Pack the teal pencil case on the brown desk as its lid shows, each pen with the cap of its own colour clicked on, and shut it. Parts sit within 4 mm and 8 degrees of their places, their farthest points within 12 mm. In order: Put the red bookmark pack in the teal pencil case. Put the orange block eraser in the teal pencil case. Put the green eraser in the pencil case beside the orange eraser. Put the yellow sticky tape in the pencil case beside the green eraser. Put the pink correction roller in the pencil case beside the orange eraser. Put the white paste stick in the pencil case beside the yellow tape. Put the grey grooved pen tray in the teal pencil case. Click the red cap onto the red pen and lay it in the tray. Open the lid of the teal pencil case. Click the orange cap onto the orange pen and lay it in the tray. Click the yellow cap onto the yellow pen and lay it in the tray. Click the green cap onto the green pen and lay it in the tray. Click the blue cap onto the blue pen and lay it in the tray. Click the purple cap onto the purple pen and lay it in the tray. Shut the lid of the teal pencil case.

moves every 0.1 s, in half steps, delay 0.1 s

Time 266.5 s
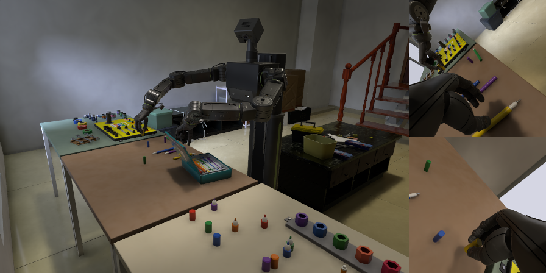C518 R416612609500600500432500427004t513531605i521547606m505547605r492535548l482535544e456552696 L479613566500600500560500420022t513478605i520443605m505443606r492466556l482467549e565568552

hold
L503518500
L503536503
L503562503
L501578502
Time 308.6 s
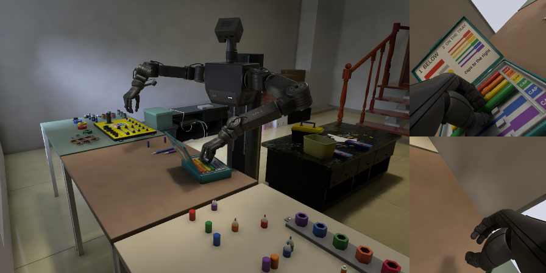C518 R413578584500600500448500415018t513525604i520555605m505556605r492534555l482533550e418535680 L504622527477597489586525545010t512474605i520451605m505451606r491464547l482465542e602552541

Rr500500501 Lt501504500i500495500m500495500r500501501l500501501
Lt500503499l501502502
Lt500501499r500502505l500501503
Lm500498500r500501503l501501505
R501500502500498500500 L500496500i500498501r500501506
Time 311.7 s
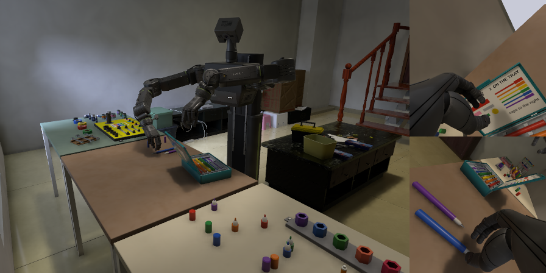C518 R439625574500600500563500422022t513523604i520557605m505557605r492534556l482533550e423562662 L488578519500600500578500562019t513476604i520445606m505445605r491466556l482468550e582526538

R501530502
hold
hold
hold
Rt500502500i500498500m500498500
Rt500504500i500496500m500496500
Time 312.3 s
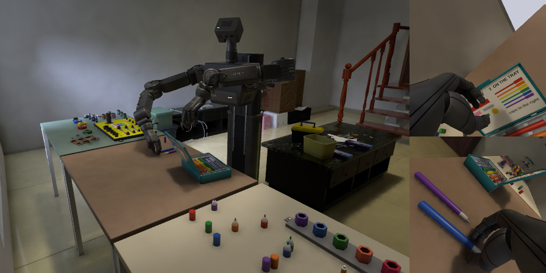C518 R439629574500600500563500422021t513523604i520557605m505557605r492534556l482533550e424563662 L488578519500600500578500562019t513476604i520445606m505445605r491466556l482468550e582526538

Rm500496500
Rt500504500i500495500m500495500
Rt500504500i500496500m500495500
Rt500504500i500496500m500495500
Rt500505500i500495500m500495500
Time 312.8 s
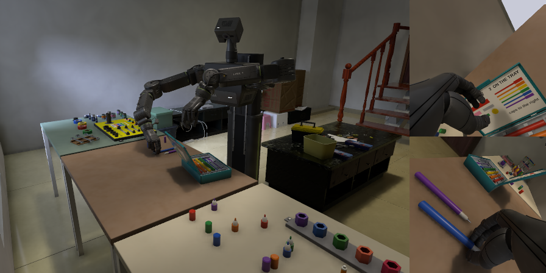C518 R439629574500600500563500422011t513526605i520550605m505549605r492534556l482533550e424563662 L488578519500600500578500562019t513476604i520445606m505445605r491466556l482468550e582526538

Rt500505500i500495500m500495500
Rt500506500m500495500
Rt500503499i500499500m500499500
Rt500509497i499496498m500498498r500500499
Rt501515495i498494498m499496497r500500497l500500498
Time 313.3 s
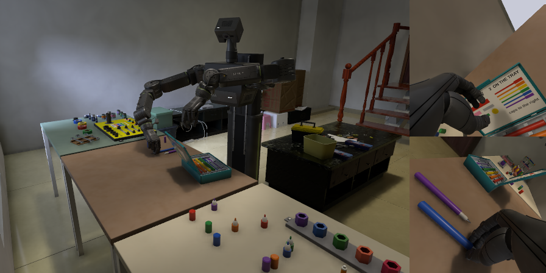C518 R439629574500600500563500422006t513527605i520547605m506545605r492534555l482533550e424563662 L488578519500600500578500562019t513476604i520445606m505445605r491466556l482468550e582526538

R501500502t502518494i498492497m499494497
R501486502l501500498
R501470502i498491496m500494497r500500498l501500498
R501454502498508501500t502514496i499492497m500495498r500500498
R501448502498518501500t502511496i499493497m500496498r500500498l500500498
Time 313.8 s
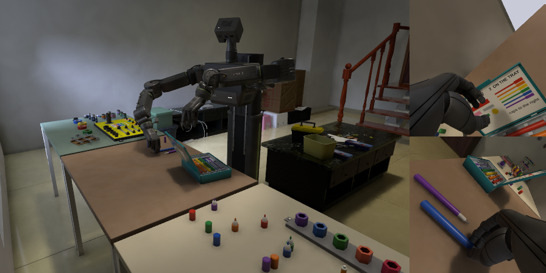C518 R439626574500600500562500422005t512529605i520547605m506545605r492534552l483533547e423562662 L488578518500600500578500562019t513476604i520445606m505445605r491466556l482468550e582526538

R492454494500540500500r500500498l500500498
R483466483500558500500r500500498
R471478469500572500500t501513496i498493498r500500498l500501498e495466494
R463488460499580498500t501512496i498494498r500501498e499468480
R454494453499584498500i498493497e504474468
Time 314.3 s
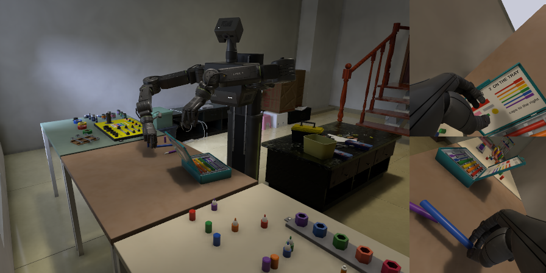C518 R435620571499600501530501405005t512529604i520547606m506545605r492534549l482533544e421555663 L488578519500600500578500562019t513476604i520445606m505445605r491466556l482468550e582526538

R451498450499586498500t502514496i498492497m499495498l500501499e510490460
R450502448498586501500t502515495i499491497r499501499e515502453
R454506453498586501500t502516495m499494497e518510450
R460512460498584501500l500501500
R470516471498576501500r500501499
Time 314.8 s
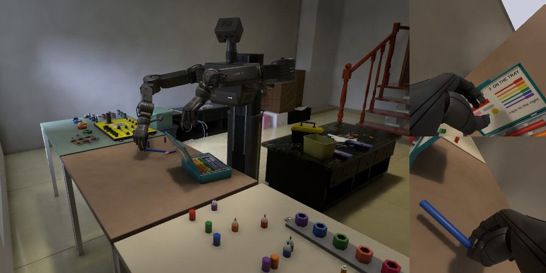C518 R426620561501600501474501403004t512529605i521547606m505545605r491535548l482535543e424555655 L488578519500600500578500562019t513476604i520445606m505445605r491466556l482468550e582526538

R483524483498558501500i497491496
R493532492498540501500
R499538498498522501500
R501540502t502511496i499493497m500497498
R500530503
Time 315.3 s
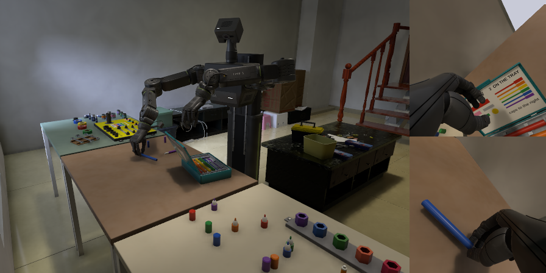C518 R424626558501600500449500414005t512529605i520547605m505545605r491536547l482535543e427560651 L488578518500600500578500562019t513476604i520445606m505445605r491466556l482468550e582526538

hold
hold
hold
hold
Rt501509498i499495498m500497499
Rt500503500i500498500m500499500
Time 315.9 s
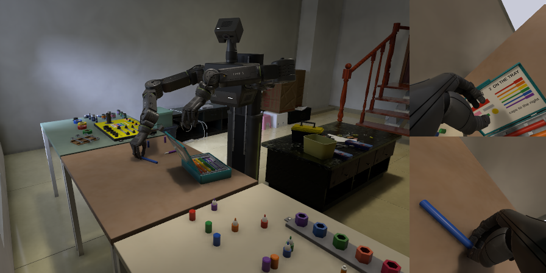C518 R424629559500600500448500414005t512528604i520547605m505545605r491536547l482535543e427561651 L488578518500600500578500562019t513476604i520445606m505445605r491466556l482468550e582526538

Rt500499500i500501500m500501500
Rt500499500i500501500m500501500
Rt500498499i500502499m500502499
Rt500498500i500502500m500503500
Rt500494500i500506500m500507500r500499501l500499501
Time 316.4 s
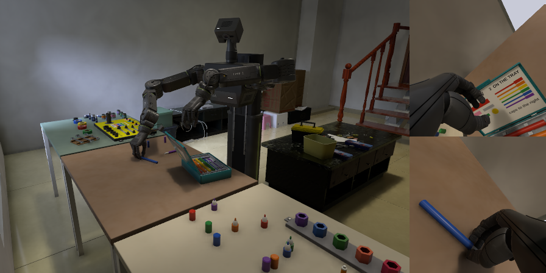C518 R424629559500600500448500414010t512526604i521550605m505548604r491536547l482535543e427561651 L488578518500600500578500562019t513476604i520445606m505445605r491466556l482468550e582526538

Ri499507500m500508501r500498503l500500502
Rt501495500r500499505l500498504
Rm500504500l500499502
Rt500499500r500500502l501499504
Rt500501500m500501500r500500502
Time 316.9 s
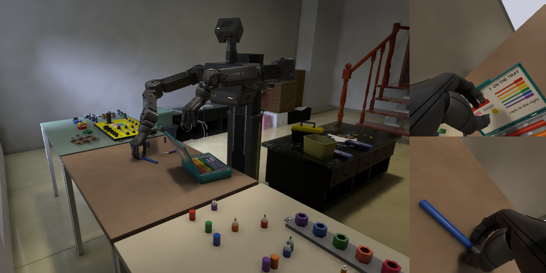C518 R424629559500600500448500414023t513521605i520557605m505556605r492534552l482533547e427561651 L488578518500600500578500562019t513476604i520445606m505445605r491466556l482468550e582526538

Rl501499503
Rr500500502l500500502
Rr500500502l500500501
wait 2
R501480502 L486506512500498503500t500502500i500498499m500498500
R501460502 L473514526495494507500
R500430506e488462508 L452520555489490515500m500499500
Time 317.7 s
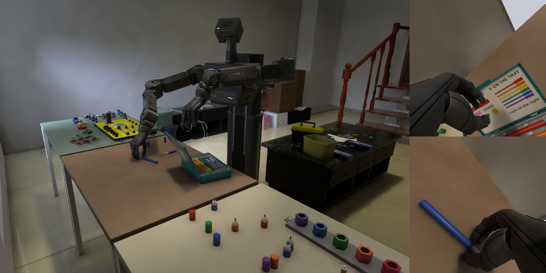C518 R424628559500600500448500414023t513522605i520557605m505557605r492534555l482533550e427560651 L487578519500600500578500563020t513477604i520444605m505444605r491466556l482468550e581526538

R493406514e482446518 L437522583480488523500
R478388542 L419520612472486532500
R460378574 L408522629468484536500e386520503
R444376601 L392530632471484533500e353530513
R435380617 L380542624478484527500e329522531
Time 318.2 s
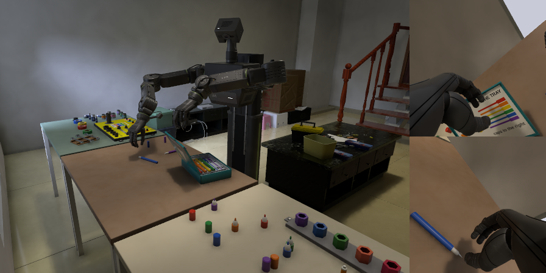C518 R420609565500600500448500414022t513522605i520557605m505557605r492534555l482533550e421549662 L473583536485598484570522568022t512478604i520443605m505443605r491466556l482468550e564529537

R431384625 L370562604492484512500e314514554
R431388628 L366578581504484499500e317514573
R437394620 L364592557518484487500e335532581
R444404609 L368602537529484478500e358568583
R457422585 L382606520534484476500e380586582
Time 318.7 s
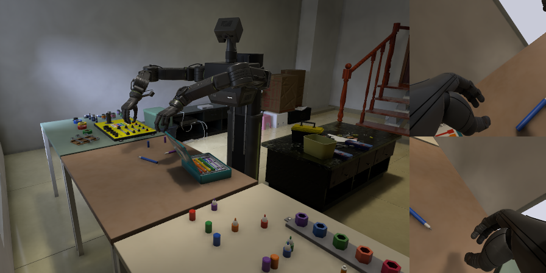C518 R407587588500600499448499414022t513522605i520557605m505557605r492534555l482533550e418539686 L447597553484597480562525575022t512478604i520443605m505443605r491466556l482468550e530534550

R468440561 L403604507536486474500e403594581
R483462536 L432588501530488482500e431588567
R493478517501500502500 L459570496521490487500e455580552
L482544494
L496522495506496498500
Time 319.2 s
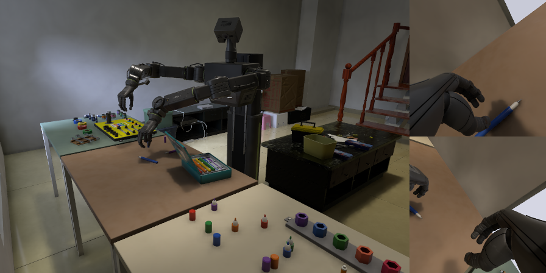C518 R401578598500600500448500414022t513522605i520557605m505557605r492534555l482533550e419537694 L431616555500600499556500583022t512478604i520443605m505443605r491466556l482468550e517550562

R503498500 L502508496
hold
hold
hold
hold
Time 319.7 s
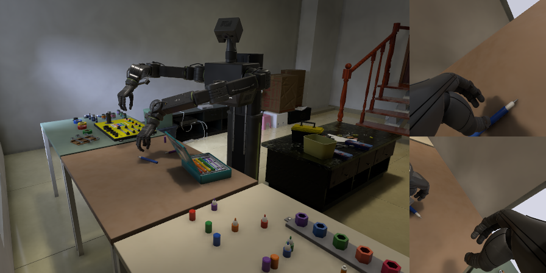C518 R401578598500600500448500414022t513522605i520557605m505557605r492534555l482533550e419537694 L430617555500600500556500583022t512478604i520443605m505443605r491466556l482468550e516552562

hold
R506498500 L504498499
hold
L504498499
R504498499
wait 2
L504512499
L504528499e501536507
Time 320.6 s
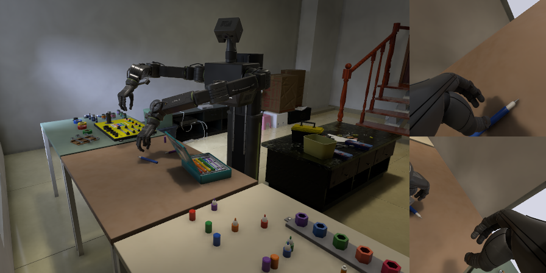C518 R401578598500600500448500414022t513522605i520557605m505557605r492534555l482533550e419537693 L431617554500600500556500583022t512478604i520443605m505443605r491466556l482468550e517552562

L504548499e500556513
L504558499e502566517
L503558500e501558520
L503548500e499548520
L503530500
